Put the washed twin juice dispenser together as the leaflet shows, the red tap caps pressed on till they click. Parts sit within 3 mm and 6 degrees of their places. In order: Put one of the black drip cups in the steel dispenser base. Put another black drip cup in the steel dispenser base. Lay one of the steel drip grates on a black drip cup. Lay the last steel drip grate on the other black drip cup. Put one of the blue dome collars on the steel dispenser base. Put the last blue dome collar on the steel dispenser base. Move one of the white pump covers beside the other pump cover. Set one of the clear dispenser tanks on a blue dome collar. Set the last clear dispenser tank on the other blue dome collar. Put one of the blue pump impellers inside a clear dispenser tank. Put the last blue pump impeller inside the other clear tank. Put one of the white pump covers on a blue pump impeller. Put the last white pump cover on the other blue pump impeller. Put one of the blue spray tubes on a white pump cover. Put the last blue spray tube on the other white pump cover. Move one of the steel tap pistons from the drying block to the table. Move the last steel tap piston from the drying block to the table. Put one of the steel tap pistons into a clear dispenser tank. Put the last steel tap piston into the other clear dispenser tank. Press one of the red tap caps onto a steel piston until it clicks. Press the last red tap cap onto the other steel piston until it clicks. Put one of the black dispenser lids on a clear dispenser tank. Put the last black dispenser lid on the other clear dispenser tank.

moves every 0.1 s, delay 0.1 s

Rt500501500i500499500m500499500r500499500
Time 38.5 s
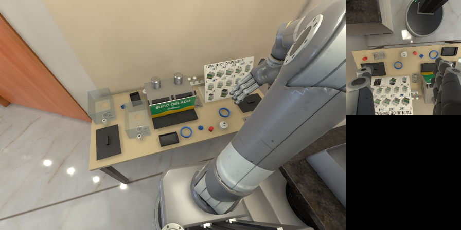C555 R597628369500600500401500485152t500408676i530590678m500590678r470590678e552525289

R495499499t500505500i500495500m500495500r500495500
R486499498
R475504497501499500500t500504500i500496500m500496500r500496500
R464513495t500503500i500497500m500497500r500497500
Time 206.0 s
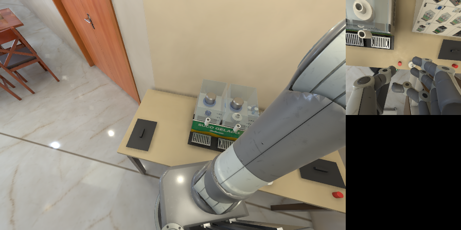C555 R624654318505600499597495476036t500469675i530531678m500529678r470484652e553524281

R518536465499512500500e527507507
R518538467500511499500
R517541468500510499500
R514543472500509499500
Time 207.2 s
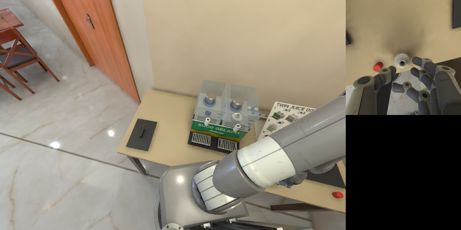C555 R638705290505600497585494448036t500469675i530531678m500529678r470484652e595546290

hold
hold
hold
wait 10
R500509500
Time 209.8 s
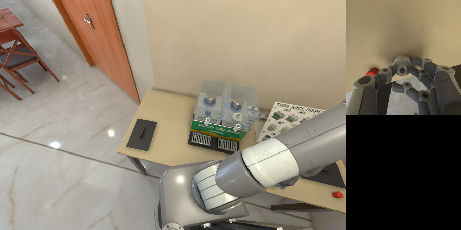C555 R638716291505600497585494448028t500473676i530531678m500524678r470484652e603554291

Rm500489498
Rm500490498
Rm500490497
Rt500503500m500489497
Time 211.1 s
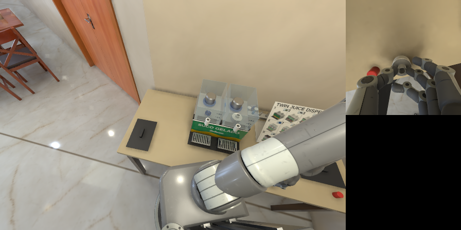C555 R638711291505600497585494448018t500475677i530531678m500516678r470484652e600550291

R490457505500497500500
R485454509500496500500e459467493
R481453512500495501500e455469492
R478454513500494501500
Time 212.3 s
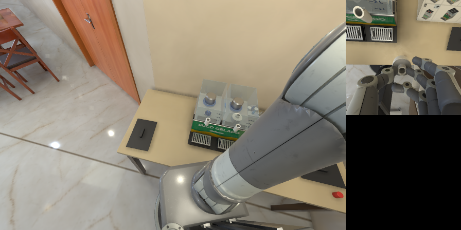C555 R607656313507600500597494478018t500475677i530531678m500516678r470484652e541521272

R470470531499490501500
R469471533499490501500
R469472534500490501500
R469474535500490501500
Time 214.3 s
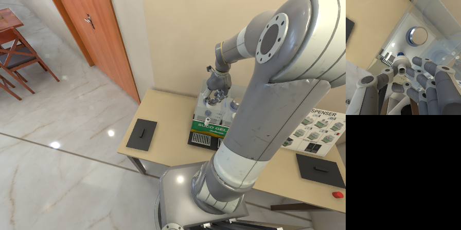C555 R556648380506600502594494535018t500475677i530531678m500516678r470484652e544526295

hold
hold
hold
R500507500
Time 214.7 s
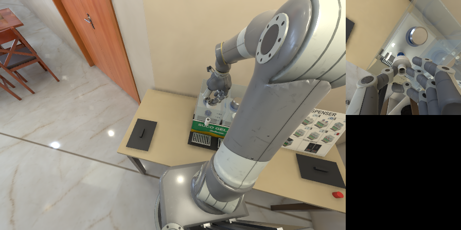C555 R556648379506600503594494535018t500475677i530531678m500516678r470484652e544525295

R501515500500501500500
R501520500
R501523501
R500525500501501500500
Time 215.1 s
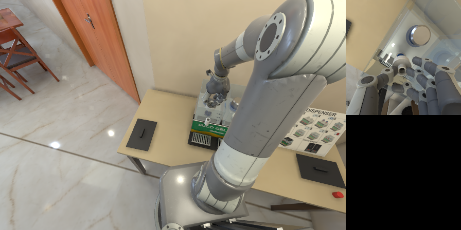C555 R557657380506600502594494534018t500475677i530531678m500516678r470484652e546527300

R500524500
R500520500
R500514500
R500507500
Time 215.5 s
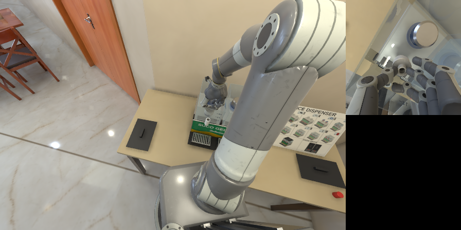C555 R557666380506600503594494533018t500475677i530531678m500516678r470484652e548530305

hold
R500500499
hold
R500500500
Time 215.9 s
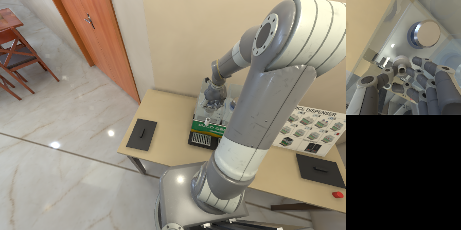C555 R557666380506600503594494533018t500475677i530531678m500516678r470484652e548530306

R500502500
R499505500
R499508500
R500508500
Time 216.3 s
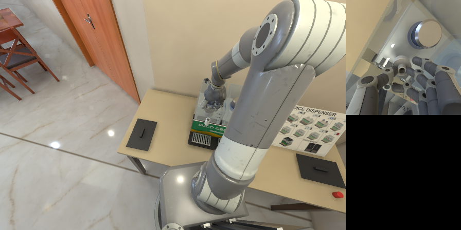C555 R556669380506600503594494533018t500475677i530531678m500516678r470484652e549530307

R500504500
hold
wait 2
Rt500486500m500506499
Rt500488499
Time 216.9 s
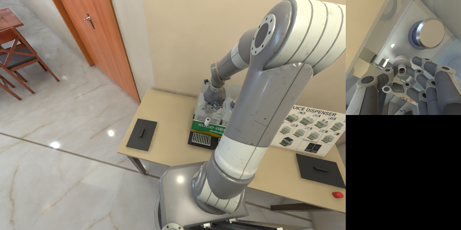C555 R556670380506600503594494533019t500475676i530531678m500517678r470484652e549531308

Rt500488498m500506499
Rt500496499m500509500
Rt500502500m500508501
Rt500505501m500505501
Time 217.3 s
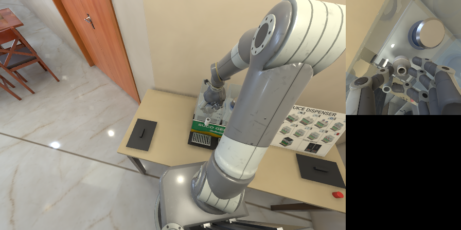C555 R556670380506600503594494533039t500463675i530531678m500525677r470484652e549531308

Rt500505501
hold
Rt500502500
hold
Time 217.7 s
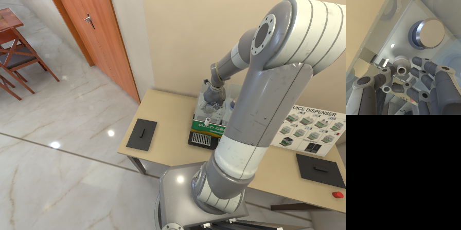C555 R556670380506600503594494533037t500468676i530531678m500528678r470484652e549531308

hold
R501490500
R502479500
R504466500500499500500
R508458501500497500500
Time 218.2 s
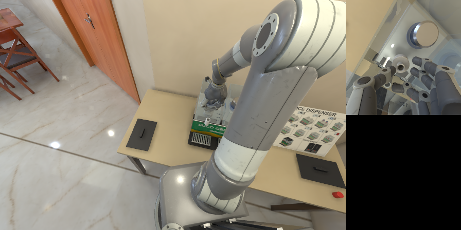C555 R557661380506600504594493534037t500468676i530531678m500528678r470484652e547528302

R514455503500495500500
R520455506499493500500
R527460508499491500500
R534465509500489500500
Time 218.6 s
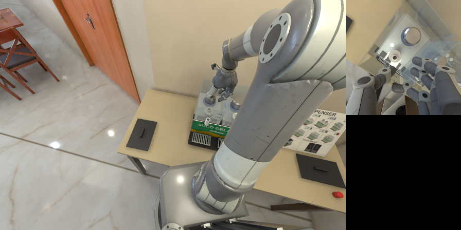C555 R566641382506600504590493544037t500468676i530531678m500528678r470484652e546525294

R540472510500487499500
R544478511499485499500
R546486512499484500500
R548492513500484500500e524508513
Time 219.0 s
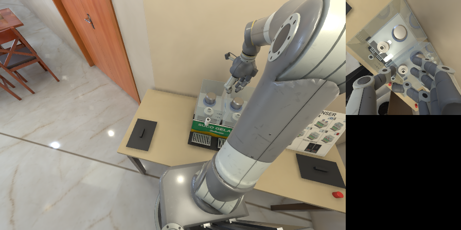C555 R585631387505600505578493563037t500469676i530531678m500528678r470484652e551527296

R549497512500484499500
R550501512500483499500
R548506513501483499500
R548509512501484499500
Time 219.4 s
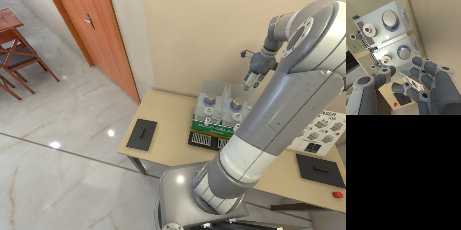C555 R607631393504600506559493581037t500469676i530531678m500528678r470484652e563532304

R548511511501484499500
R547513512501484499500
R545517512500484499500
R545519512500485499500
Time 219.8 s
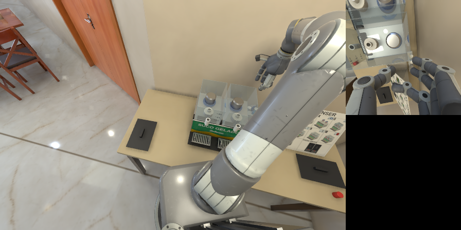C555 R628637398502600507537493593037t500469676i530531678m500528678r470484652e577542312

R544522511501485499500e534530513
R542525510501486499500
R539528509501487499500
R533530509501488499500
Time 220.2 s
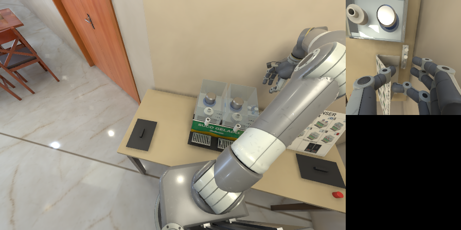C555 R647648403501600508516492598037t500469676i530531678m500528678r470484652e591557319

R522526506501493499500
R510519503501497500500
R503509502
R500503501
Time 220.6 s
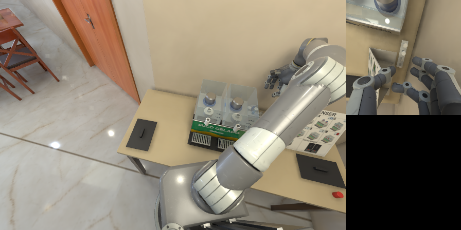C555 R653657405500600508508492599037t500469676i530531678m500528678r470484652e596565321

R499500500500500499500
hold
Rt500497500m500504500
hold
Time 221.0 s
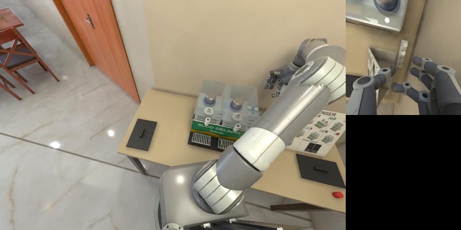C555 R653657405501600508508492599038t500468676i530531678m500529678r470484652e596565321

hold
hold
hold
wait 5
R501503504500498500500
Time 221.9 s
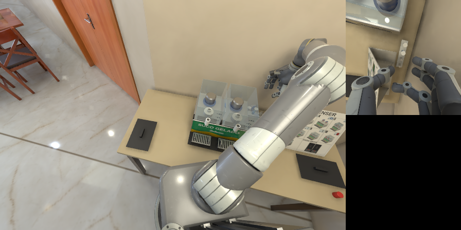C555 R653657405501600508508492599043t500466676i530531678m500532678r470484652e596565321

R502506509500496500500
R502509510500495500500
R502510509500495500500
R502513505
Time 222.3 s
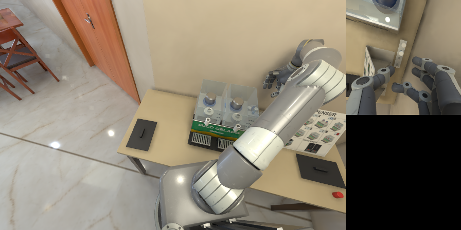C555 R654661409500600508501492600043t500466676i530531678m500532678r470484652e597570325

R501517502
R500520500
R500520500
R500519500
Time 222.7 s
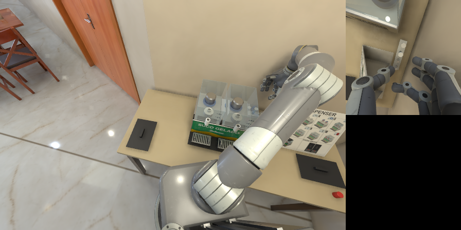C555 R654669409500600508501492600043t500466676i530531678m500532678r470484652e599574326

R500519500
R500520500
R500520499
R500520499t500499500
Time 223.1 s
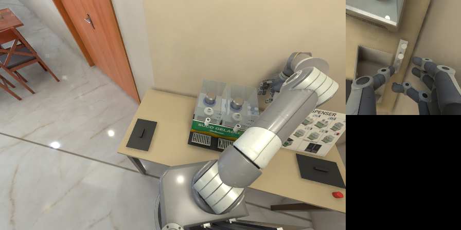C555 R654678409500600508501492600043t500466676i530531678m500532678r470484652e600578327

R500519500
R500520500
R500520500
R500519500
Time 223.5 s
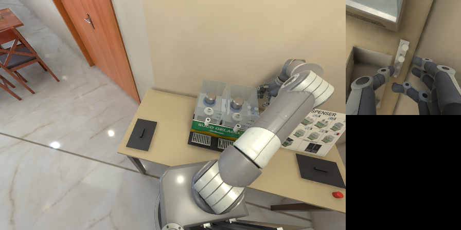C555 R654687409500600508501492600044t500465676i530531678m500532678r470484652e601582328

R500519500
R500519500
R500520500
R500520500
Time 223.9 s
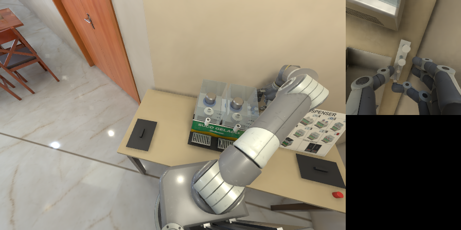C555 R655696409500600508501492600044t500465676i530531678m500532678r470484652e603586330

R499519500
R499519500
R500519500
R500520500
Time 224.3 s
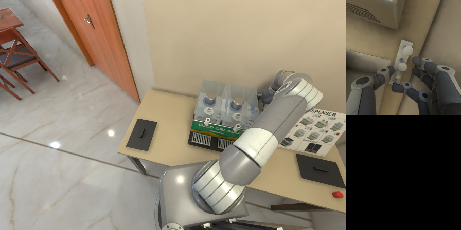C555 R655705409500600508501492600044t500465676i530531678m500532678r470484652e604592331

R500519500
R500514500e503509499
R500510500e503506497
hold
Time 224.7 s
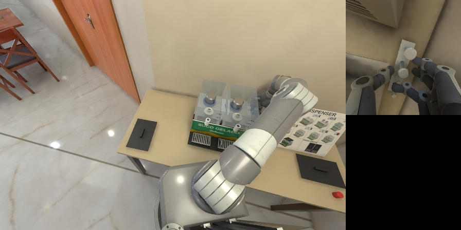C555 R654712409500600508501492600044t500465676i530531678m500532678r470484652e605596331

hold
R500500500
hold
Rt500512500m500492501
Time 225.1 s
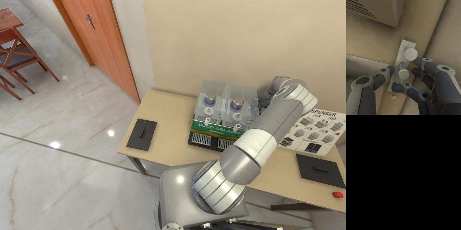C555 R655712409500600508501492600044t500465676i530531678m500532678r470484652e605597331

Rt500514500m500490499
Rt500514500m500489498
Rm500488497
Rm500489498
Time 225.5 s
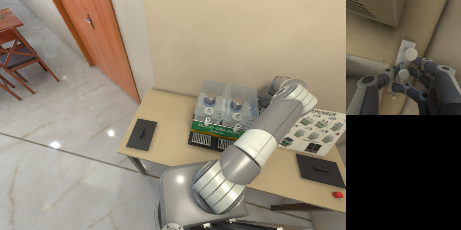C555 R655712409500600508501492600018t500479676i530531678m500520676r470484652e605597331

Rm500490498
Rt500502500m500490498
Rt500504499m500490497
Rt500506498
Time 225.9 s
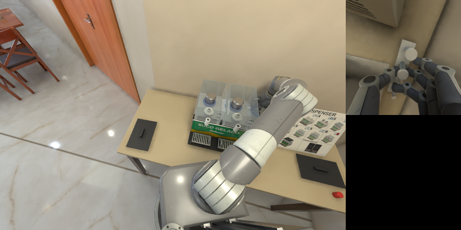C555 R655712409500600508501492600012t500479677i530531678m500514676r470484652e605597331

Rt500509497
Rt500511495
Rt500512495
hold
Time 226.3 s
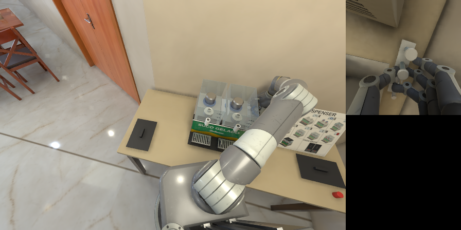C555 R655712409500600508501492600011t500481676i530531678m500515676r470484652e605597331

R500498500
R500494500
R500490500
R500486499
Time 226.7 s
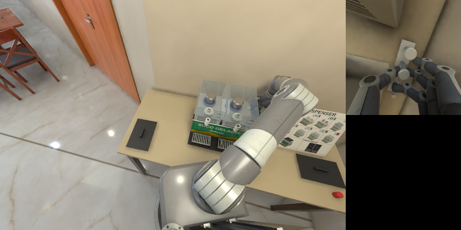C555 R655710409500600508501492600011t500481676i530531678m500515676r470484652e605595331

R500484499
R500480500
R499477500
R500476500
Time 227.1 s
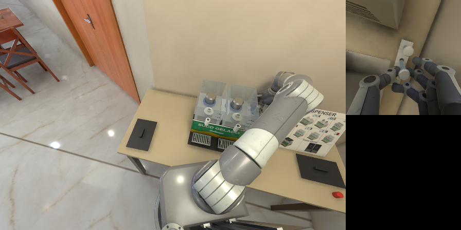C555 R654701409500600509501491600011t500481676i530531678m500515677r470484652e604589330

R500476500
R500476500
R500476500
R500476500
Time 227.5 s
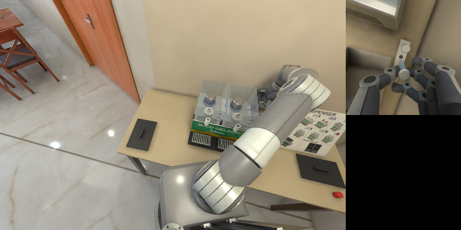C555 R655690409500600509501491600011t500481676i530531678m500515677r470484652e602583328

R500477500
R500476500
R500477500
R500476500
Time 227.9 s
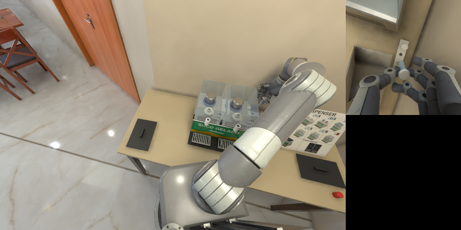C555 R655680409500600509501491600011t500481676i530531678m500515677r470484652e600578327

R499476500
R500476500
R500477500
R500476500
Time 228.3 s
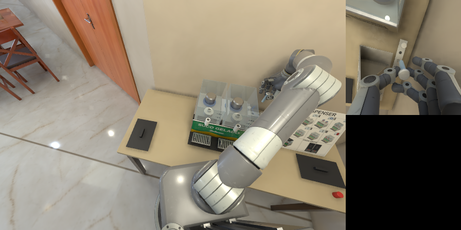C555 R655669409500600509501491600011t500481676i530531678m500515677r470484652e599574326

R499476500
R499477500
R500476500
R499473499
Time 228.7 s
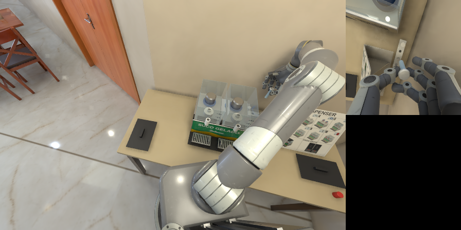C555 R655658409500600509501491600011t500481676i530531678m500515677r470484652e597570325

R496470498500502500500
R490464494500506500500
R483460488499510500500e486470485
R475461482499514500500
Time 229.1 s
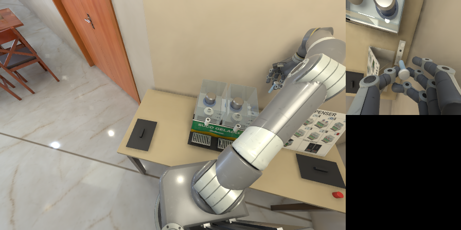C555 R650643406501600508510492599011t500481676i530531678m500515677r470484652e592560321

R469465478500518500500
R464471475500522500500
R460477473500523501500
R459483472500524501500
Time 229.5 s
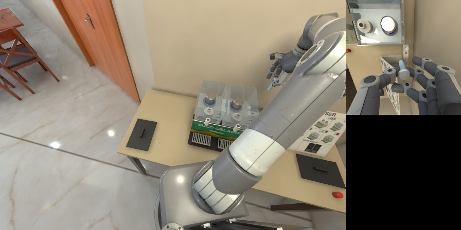C555 R635630395504600508540491591011t500481676i530531678m500515677r470484652e578541309

R458487471499525501500
R456492470499526501500
R456497470499526501500
R457504470499526501500
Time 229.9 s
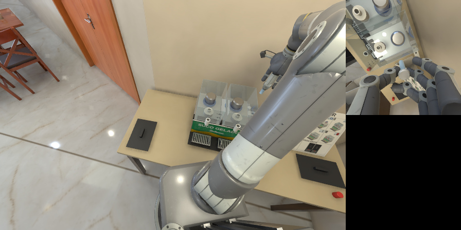C555 R616626382507600506573491568011t500481676i530531678m500515677r470484652e561529297

R459511472499525500500
R463520476499522500500
R469528479500518501500
R482528487500511501500
